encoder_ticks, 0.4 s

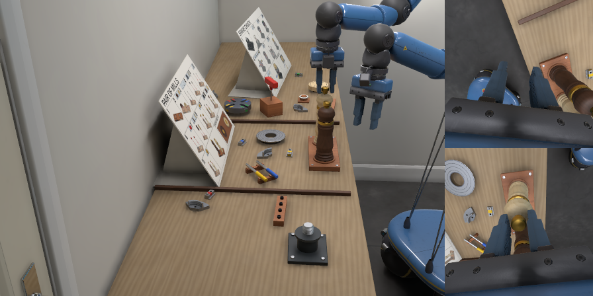R joints -25 51 53 0 -104 -48, 645 44 1020, 0 0 -100, -95 30 0, 28. L joints 5 33 83 -5 -109 -150, 636 284 1006, 13 9 -99, 60 -80 0, 36. Torso joints 739. Base. Camera 1323 1490 1614, -21 -87 -45, -97 25 -4
1767,2628,2650,2049,865,1506,28,2108,2424,2995,1996,813,336,36,739,0,0,2048

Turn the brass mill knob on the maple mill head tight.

1767,2627,2653,2047,862,873,28,2108,2424,2995,1996,813,336,36,739,0,0,2048
